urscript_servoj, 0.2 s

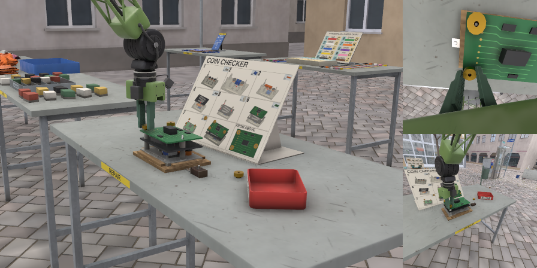R joints -11 38 103 0 39 170, 828 154 931, 0 0 -100, 37 -93 0, 24. Torso joints 603. Base. Camera 264 -1069 1245, 51 83 -24, 85 -52 0
servoj([-0.1976, 0.6566, 1.8044, 0.0008, 0.6824, 2.9641])
rq_move(196)
set_torso([0.603])
set_base([0.000, 0.000, 0.0000])

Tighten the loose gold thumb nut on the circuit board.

servoj([-0.1978, 0.6562, 1.8034, -0.0004, 0.6841, 2.6774])
rq_move(159)
set_base([0.000, 0.000, 0.0001])
